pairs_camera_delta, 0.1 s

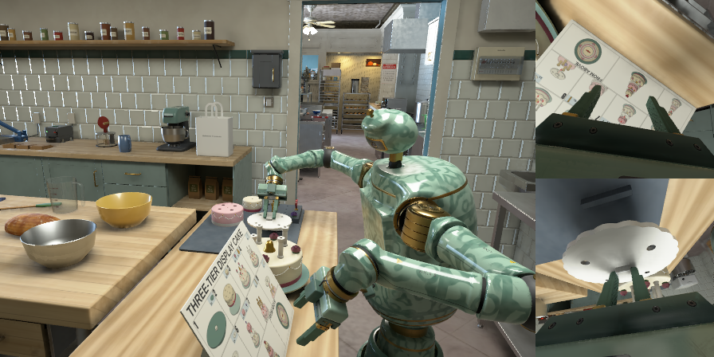R 7 140 1416, -13 90 -43, 98 6 -17, 23. L 73 307 808, -52 70 49, 1 57 -82, 80. Base. Camera 637, 1 -97 -26

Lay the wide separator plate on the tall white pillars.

R: position x=+0 y=-46 z=-31 rotation rx=-0.7 ry=+0.0 rz=+0.0 grip=-23 | L: position x=+0 y=+1 z=+0 rotation rx=+0.0 ry=+0.0 rz=-0.1 | base forward=+0 left=+0 turn_left=+0.0
